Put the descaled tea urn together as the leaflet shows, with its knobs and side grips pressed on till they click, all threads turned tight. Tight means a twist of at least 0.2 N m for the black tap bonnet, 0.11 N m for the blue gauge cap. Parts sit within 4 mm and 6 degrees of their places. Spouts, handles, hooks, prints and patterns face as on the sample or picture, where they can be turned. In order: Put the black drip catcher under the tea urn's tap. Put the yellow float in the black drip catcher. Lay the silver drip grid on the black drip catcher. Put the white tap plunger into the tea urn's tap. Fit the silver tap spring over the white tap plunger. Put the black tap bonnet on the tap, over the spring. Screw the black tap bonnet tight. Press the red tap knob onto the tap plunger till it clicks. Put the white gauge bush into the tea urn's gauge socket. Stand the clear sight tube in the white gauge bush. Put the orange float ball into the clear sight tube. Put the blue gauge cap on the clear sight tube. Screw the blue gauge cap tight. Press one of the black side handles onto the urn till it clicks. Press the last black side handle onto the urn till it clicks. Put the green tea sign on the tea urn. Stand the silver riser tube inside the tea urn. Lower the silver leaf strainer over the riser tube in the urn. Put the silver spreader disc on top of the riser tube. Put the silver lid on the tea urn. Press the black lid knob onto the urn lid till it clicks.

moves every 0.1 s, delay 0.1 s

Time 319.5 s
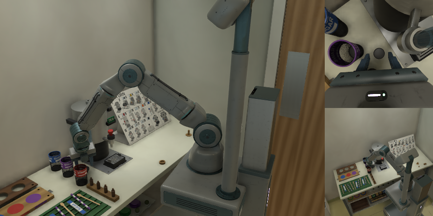C523 R410708562491594534590493542054e473588541

R499510504
R499506502
hold
hold
R500500500500500501460
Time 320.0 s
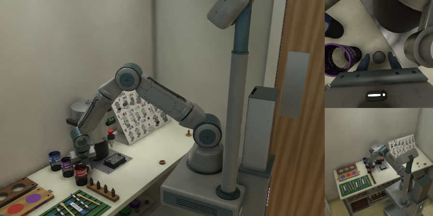C523 R409712564491594534590494542054e472590541

R500500500500500501460
R500500500500500500460
R500500500500500500490
R501500500500500500490
R501500500500500500490
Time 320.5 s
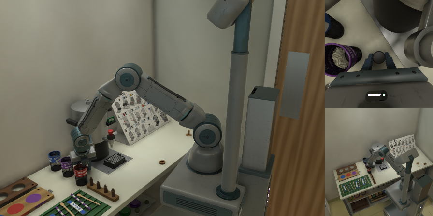C523 R409712564490594534590494542035e472590541

hold
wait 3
R501491500
R502480499
R507468497499498500500
R513462494499496500500e526471504
